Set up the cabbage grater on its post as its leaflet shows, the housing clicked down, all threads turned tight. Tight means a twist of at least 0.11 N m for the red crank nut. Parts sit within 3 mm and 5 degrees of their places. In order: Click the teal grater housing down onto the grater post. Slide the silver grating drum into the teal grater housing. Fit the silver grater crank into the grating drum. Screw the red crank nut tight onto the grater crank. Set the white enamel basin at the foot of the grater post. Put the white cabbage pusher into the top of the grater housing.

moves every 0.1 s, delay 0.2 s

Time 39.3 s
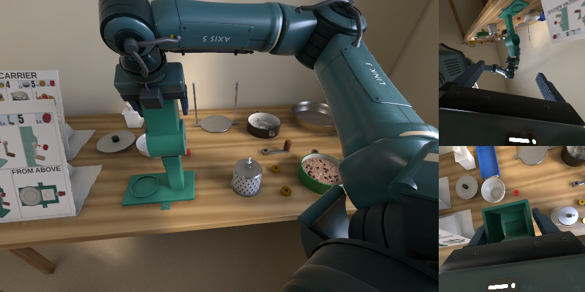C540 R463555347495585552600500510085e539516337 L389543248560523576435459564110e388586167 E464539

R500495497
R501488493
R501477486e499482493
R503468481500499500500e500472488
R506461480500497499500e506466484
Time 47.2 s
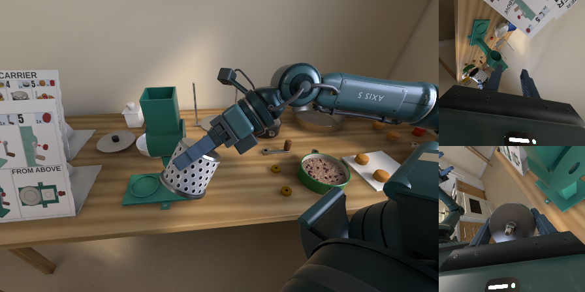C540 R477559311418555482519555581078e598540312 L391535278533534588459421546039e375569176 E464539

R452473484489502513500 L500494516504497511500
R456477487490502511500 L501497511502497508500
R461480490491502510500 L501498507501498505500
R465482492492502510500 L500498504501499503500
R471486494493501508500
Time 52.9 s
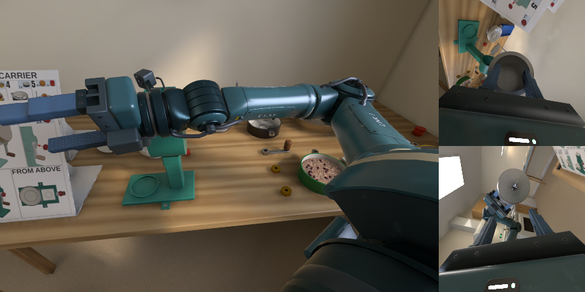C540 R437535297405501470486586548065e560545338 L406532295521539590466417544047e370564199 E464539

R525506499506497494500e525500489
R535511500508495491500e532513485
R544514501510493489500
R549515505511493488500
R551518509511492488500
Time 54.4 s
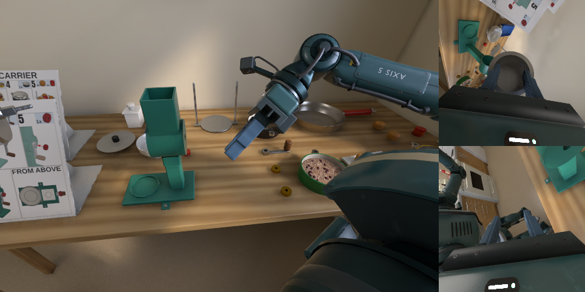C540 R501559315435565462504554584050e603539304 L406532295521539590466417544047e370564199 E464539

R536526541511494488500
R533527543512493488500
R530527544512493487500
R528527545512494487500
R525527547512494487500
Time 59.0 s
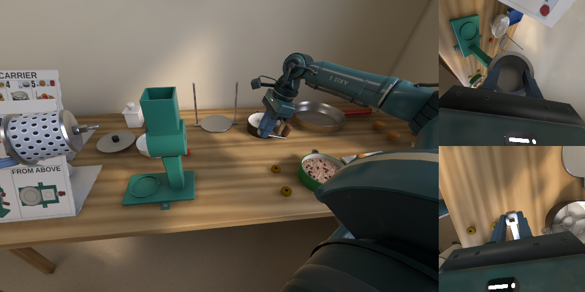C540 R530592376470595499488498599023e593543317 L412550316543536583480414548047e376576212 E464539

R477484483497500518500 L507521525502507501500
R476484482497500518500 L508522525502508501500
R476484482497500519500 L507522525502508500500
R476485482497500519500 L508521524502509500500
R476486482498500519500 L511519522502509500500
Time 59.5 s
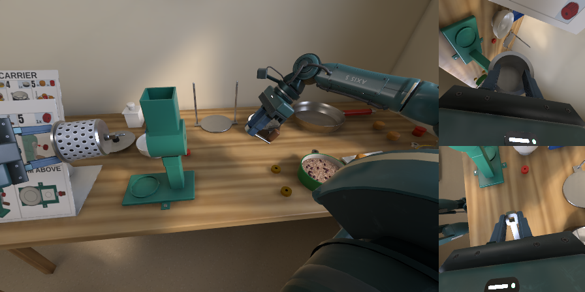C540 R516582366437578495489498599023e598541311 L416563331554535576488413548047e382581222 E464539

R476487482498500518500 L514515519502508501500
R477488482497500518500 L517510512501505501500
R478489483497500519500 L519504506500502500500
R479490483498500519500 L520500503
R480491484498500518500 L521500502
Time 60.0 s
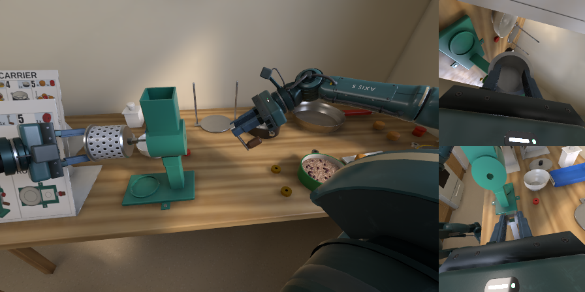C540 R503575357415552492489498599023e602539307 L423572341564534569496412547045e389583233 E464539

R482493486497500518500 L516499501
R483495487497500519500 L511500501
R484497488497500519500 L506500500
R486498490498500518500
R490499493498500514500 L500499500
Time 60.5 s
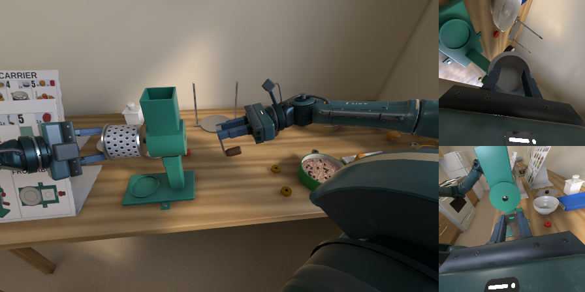C540 R493572349402519491490498599023e602540306 L432572342564534569495412547045e391583235 E464539

R494499495499501510500
R497500497499501506500
hold
hold
hold
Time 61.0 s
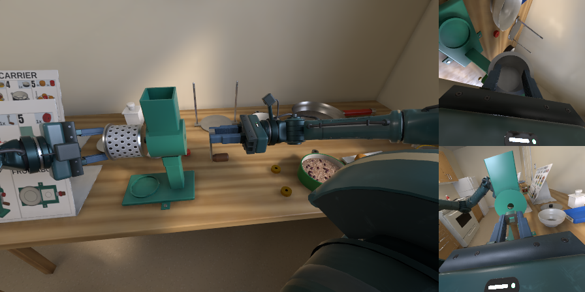C540 R489572346400499491491499600023e600542310 L432572342564534569495412547045e391584235 E464539

L503498499501501499500
L507497499
L513497500500501499500
L517498501
L520499502
L523500502
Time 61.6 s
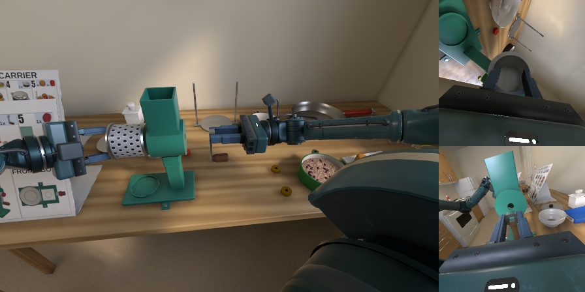C540 R489572346400499491491499600023e600542310 L434571341565533569495412546045e392584236 E464539

L526500503
L528499503
L525499502
L521499502
R500499500 L514500501
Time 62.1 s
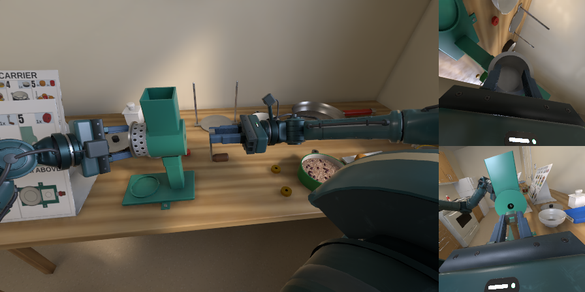C540 R489572346400499491491499600023e600542310 L447571343565533569495412547045e395585239 E464539

L509499501
hold
hold
hold
R496500499
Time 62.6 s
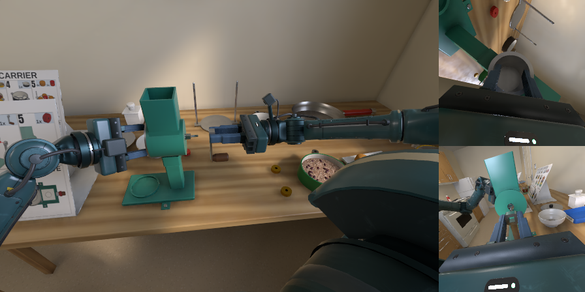C540 R489572346400499491491499600023e600542310 L454571344565533569495412547045e397585241 E464539

R491500498501500500500
R486500497
R482501496501500501500
R482500496
R483500497
R486500499
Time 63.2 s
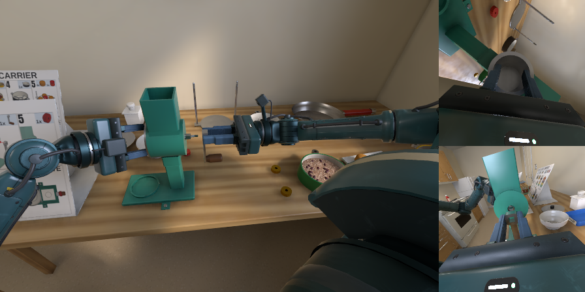C540 R483572345400499491491498600023e597544313 L454571344565533569495412547045e397585241 E464539

R488500499
R490500499499500501500
R491500499499500502500
R494500500500500503500
R496500500500500503500
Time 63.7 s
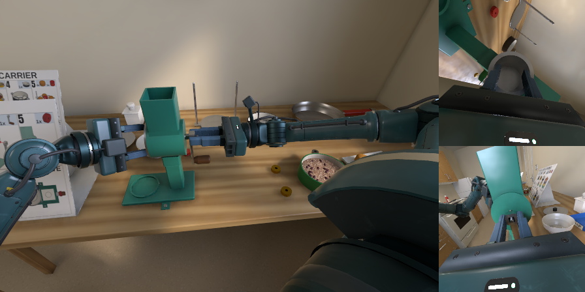C540 R476572344400498491491498600023e593546317 L454571344565533568495412547045e397585241 E464539

hold
hold
hold
R500500500500500500519
hold
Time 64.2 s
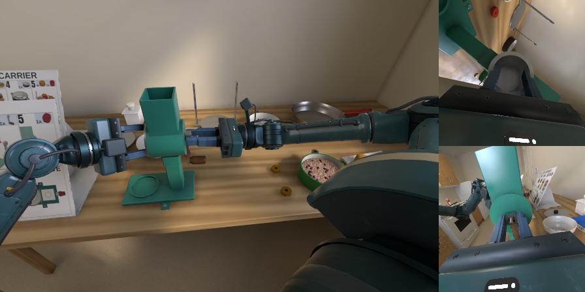C540 R474572344401495491491498600023e592547318 L454571344565533568495412547045e397585241 E464539

hold
hold
hold
hold
R507501500
R516501501
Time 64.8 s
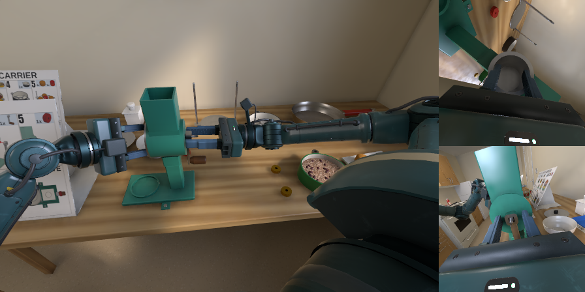C540 R474572344401495491491498600042e592547318 L454571344565533568495412547045e397585241 E464539

R529501503
R538499506500500499512
R540491513501500494500
R536482520501500488500
R527476526501501484500e512492485
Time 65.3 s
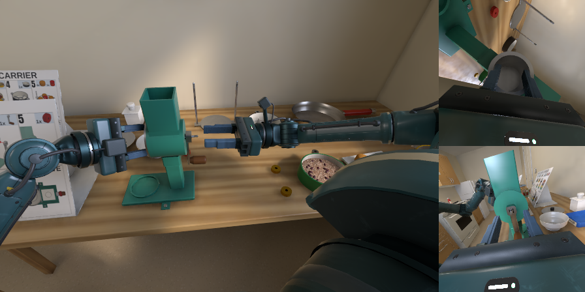C540 R488572346400496491491498600052e598544312 L454571344565533568495412547045e397585241 E464539

R519475528501501481500e505498495
R511478529501500480500
R507483528501501480500
R504489527501501480500
R501492526501502480500
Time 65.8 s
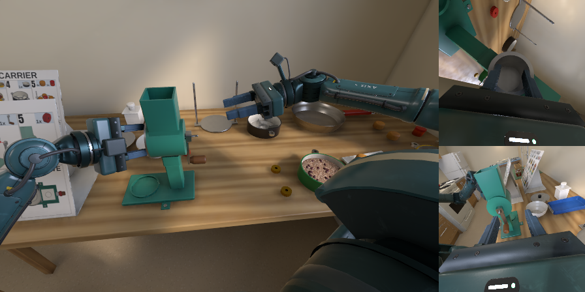C540 R499560360404528492491499600054e602540307 L454571344565533568495412547045e397585241 E464539

R497496526501502480500
R494501524502502480500
R491505522502501480500
R488508519501501480500
R484513517501502480500
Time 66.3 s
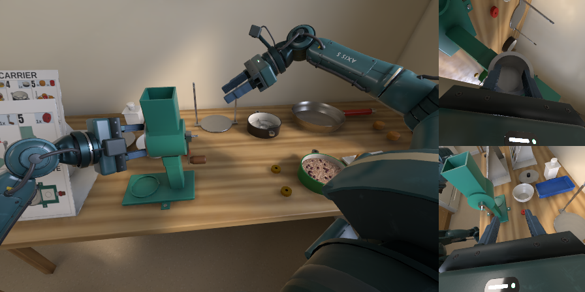C540 R499557373418557495494500600054e592542319 L454571344565533568495412547045e397585241 E464539

R482517515502502480500e466493522 Le501501500
R480521513502501480500e463491521
R478524511501501480500
R475528507501501481500
R473532504502501481500
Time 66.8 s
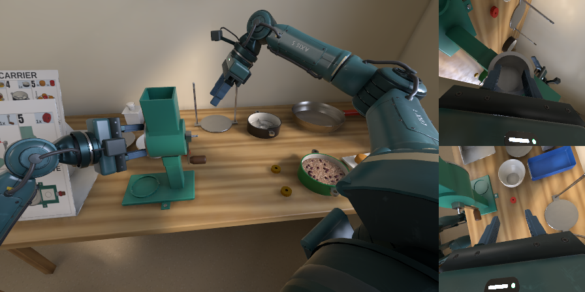C540 R489566382448585498496500600054e573539332 L454571344565533568495412547045e397585241 E464539

R471535501502501480500
R470538498501501480500
R469540494501501481500
R470540492501501483500
R476533492501501486500
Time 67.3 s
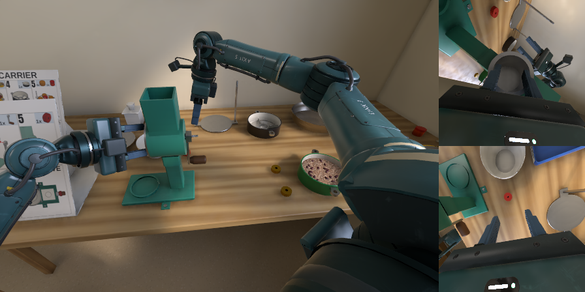C540 R474584383481598500498500600054e549539340 L454571344565533568495412547045e397585241 E464539

R483524494501501490500
R491512497501500495500
R497504499
hold
hold
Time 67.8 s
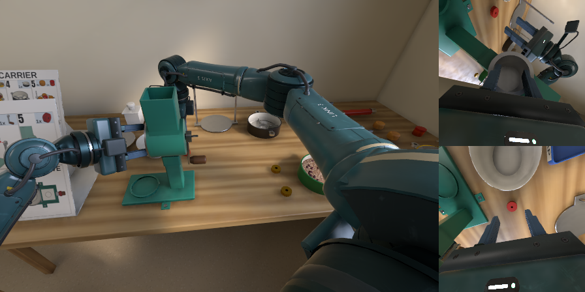C540 R465596380501600502499499600054e530542341 L454571344565533568495412547045e397585241 E464539

hold
R501507499500501500500
R502515499
R502525500
R502530500
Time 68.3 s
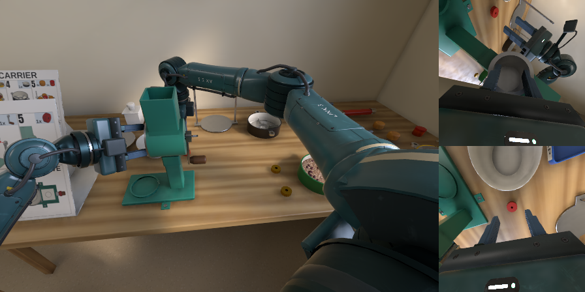C540 R465598380500600502500498600054e530542341 L454571344565533568495412547045e397585242 E464539

R501532500
R501529500500501500500
R500522500
R500514500
R500507500
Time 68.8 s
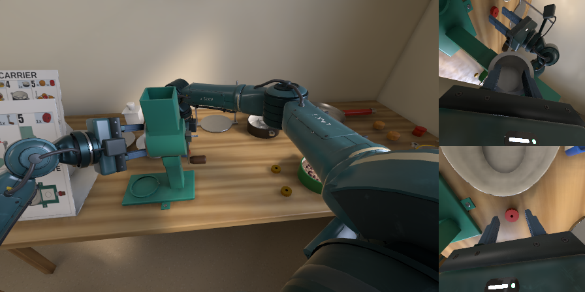C540 R466613380501600501501499600054e530549340 L454571344565533568495412547045e397585241 E464539

hold
hold
R500499500500500500460
R500499500500500500460
R500499500500500500460
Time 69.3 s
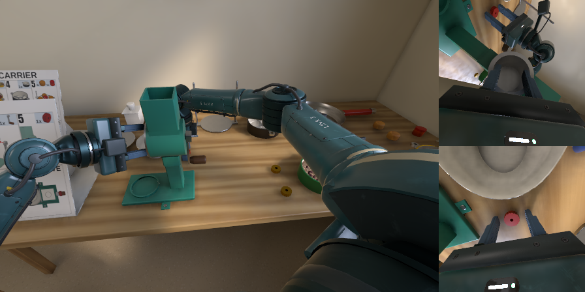C540 R466616380501600502501498600054e529551340 L454571344565533568495412547045e397585241 E464539

R500500500500500500460
R500500500500500500466
hold
hold
hold
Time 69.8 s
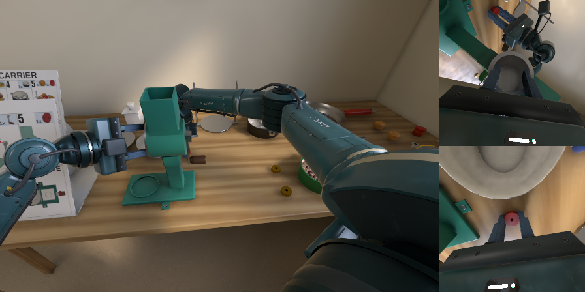C540 R466616380501600502501498600027e529551340 L454571344565533568495412547045e397585241 E464539

R500494500
R500486500
R500470500
R501459498501499501500
R504455498503496506500
R507460497504494511500
R511467497505493515500
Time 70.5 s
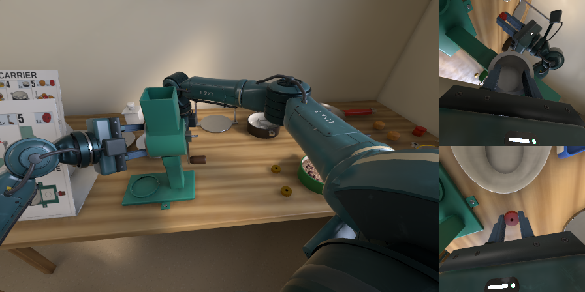C540 R466605380500600502500498600027e531546341 L454571344565533568495412547045e397585241 E464539

R513473498506492516500
R515474500507491517500e547497494
R515474501507491517500e545496490
R516473501506491517500
R517473501506492516500
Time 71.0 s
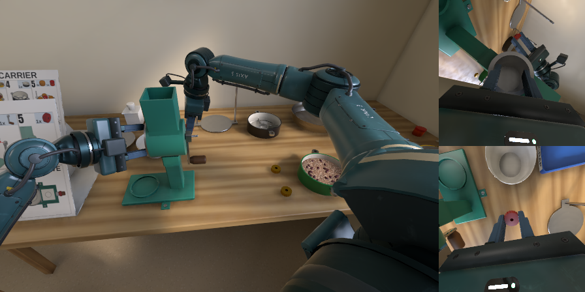C540 R471588379474596511489485598027e553542339 L454571344565533568495412547045e397585241 E464539

R518473501506492516500
R518474501506491516500
R518475500506491517500
R518476498507492517500
R517477497507492517500
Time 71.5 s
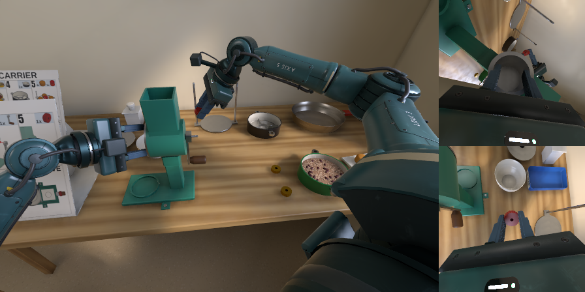C540 R481573380444582515480469593027e574542332 L454571344565533568495412547045e397585241 E464539

R516480495506491516500
R514483492506491516500
R513486490506491516500
R510490487506491516500
R508493483507491517500
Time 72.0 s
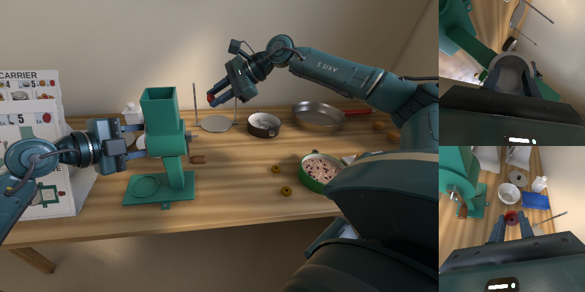C540 R489562377420559513478451585027e589542321 L454571344565533568495412547045e397585241 E464539

R506498479507491517500
R504503475506491517500
R500508471506491517500
R496512467507492516500
R492518462507492516500
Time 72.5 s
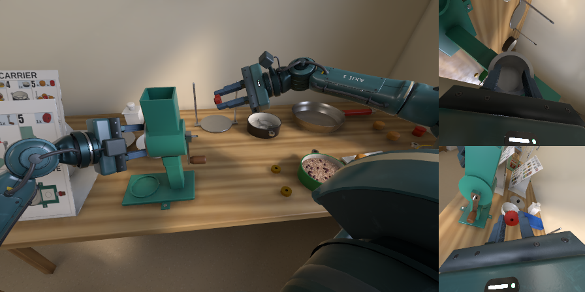C540 R493560368405531505482435574027e599541311 L454571344565533568495412547045e397585241 E464539

R491522461506492515500
R493516473504495511500
R496509485502497506500
R497505492502498503500
R497504492501498503500
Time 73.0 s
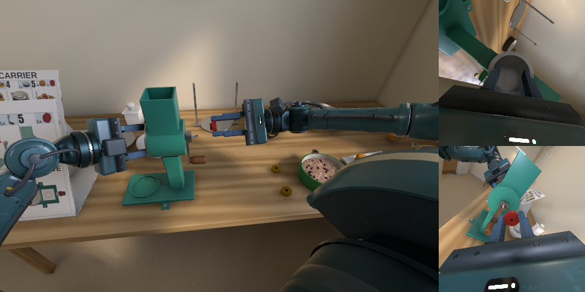C540 R490569350400506494492425565027e601541308 L454571344565533568495412547045e397585241 E464539

R497505492501499503500e499504501
R498504493501499502500e499503501
R499502496e499502501
Re499500501
Re499500500
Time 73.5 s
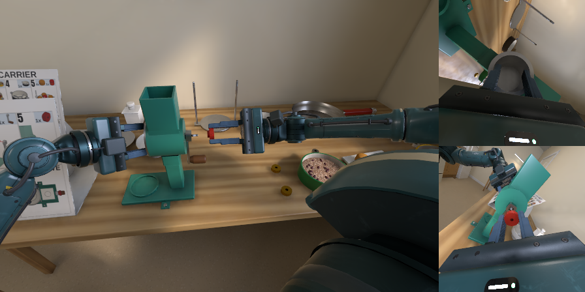C540 R488571346400501491494423563027e600542309 L454570344565533568495412547045e397585242 E464539

Re500500500
Re500500500
Re500500500
Re500500500
R501500501e500500500
Re499500500
Re499500501
Re499502501
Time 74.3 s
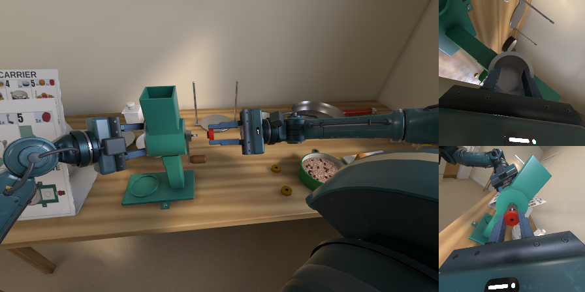C540 R488571345400501491494423563027e600542309 L454570344565533568495412547045e397585242 E464539

Re500502500
hold
hold
R498500500497500500500
R496500500493500499500
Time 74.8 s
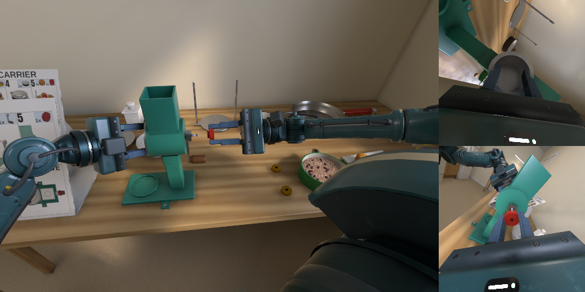C540 R488571346400501491494423563027e600542309 L454570344565533568495412547045e397585242 E464539

R494500500488500499500
R492500499485499499500
R491500499484499499500
R491500499486500498500
R491500499491500499500
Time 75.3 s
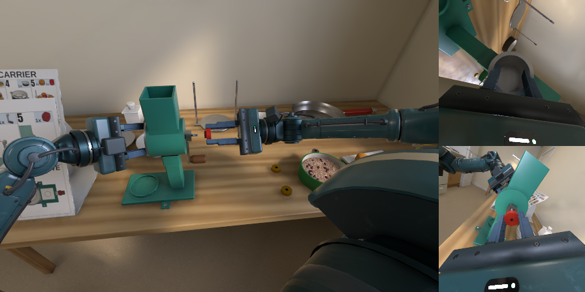C540 R486571346400500490493434574027e599543311 L454570344565533568495412547045e397584242 E464539

R490500499
R490500499
R491500499
R493500499
R495500499
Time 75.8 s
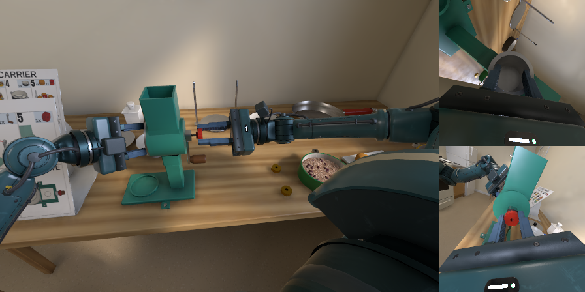C540 R481571345401500490492445583027e596544314 L454570344565533568495412547045e397584242 E464539

R497500500
hold
L502500500
hold
R499500500496500499507
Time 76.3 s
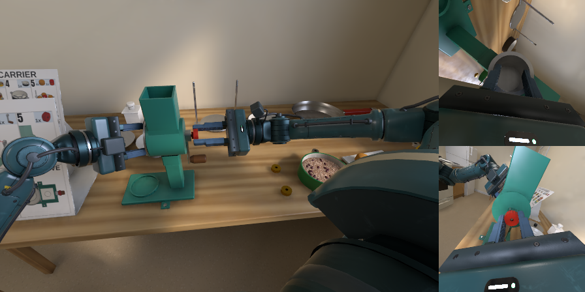C540 R479571345401500490492444583027e595545315 L454570344565533568495412547045e397584242 E464539

R499500500478500497500
R499500500459500495500
R499500500449500494500
R499500500446500494500
R499500500446500494500
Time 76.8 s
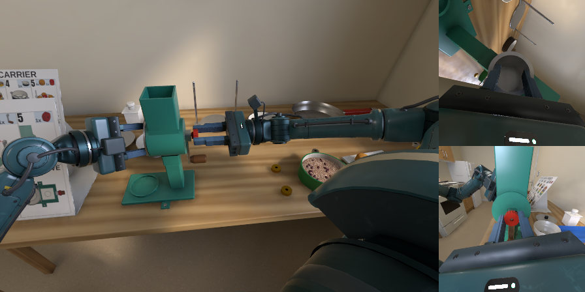C540 R479571345401500490490481598028e595545315 L454570344565533569495412547045e397585242 E464539

R499500500446500494500
R499500500446500494500
R499500500446500494500
R499500500446500493500
R499500500446500493500
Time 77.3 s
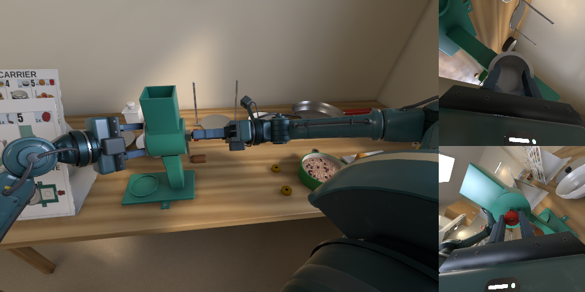C540 R479571345401500490493571570028e595545315 L454570344565533569495412547045e397585242 E464539

R499500500446500494500
R499500500446500494500
R499500500446500494500
R499500500446500494500
R499500500446500494500
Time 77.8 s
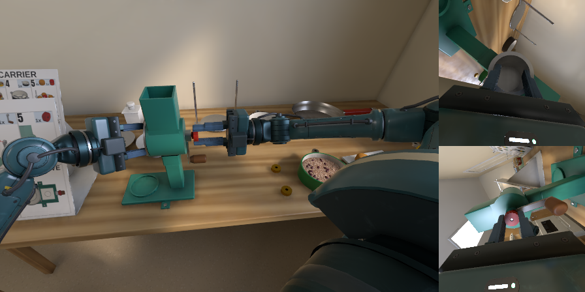C540 R479571345400500490502598480027e595545315 L454570343565533569495412547045e397585241 E464539

R499500500446499494500
R499500500446499494500
R499500500446500494500
R499501500446500494500
R499500500446500494500
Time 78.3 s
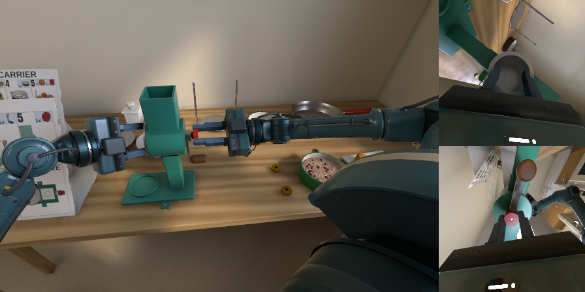C540 R479571345400500490509538408027e595545315 L454570343565533569495412547045e397585241 E464539

R499500500446499494500
R499500500445499494500
R499500500446500494500
R499500500446500494500
R499500500446500494500e499498502
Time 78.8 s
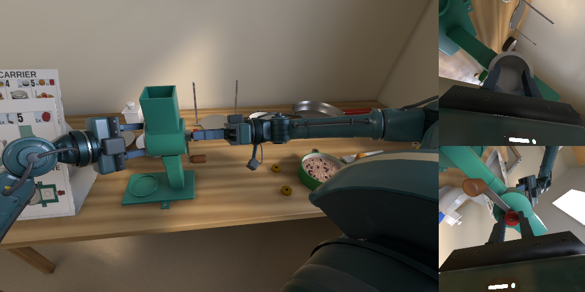C540 R479571345401500490509452413027e595545315 L454570343565533569495412547045e397585242 E464539

R499500500446500494500
R499500500446500494500
R499501500449500495500
R499500500467500497500
hold
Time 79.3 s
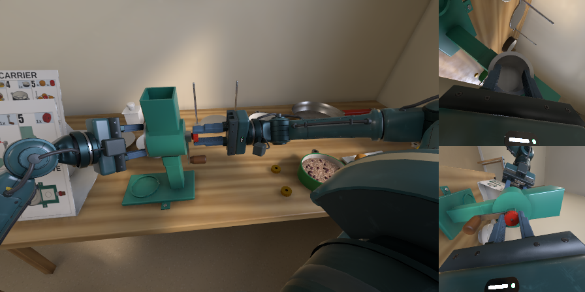C540 R479572345401500490500400500027e595545315 L454571344565533569495412547045e397585241 E464539

hold
hold
R499500500499500500515
hold
hold
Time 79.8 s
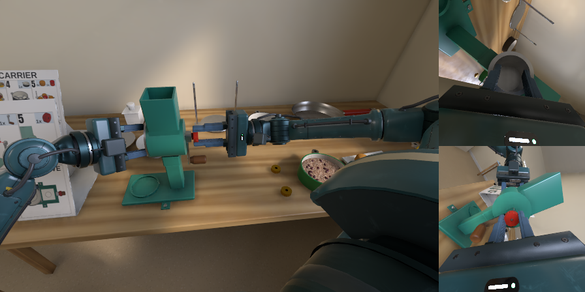C540 R479572345401500490498402520027e595545315 L454571343565533568496412547045e397585241 E464539

hold
R501500500512500501500
R501500500533500504500
R500500500549500505500
R500500500554501506500
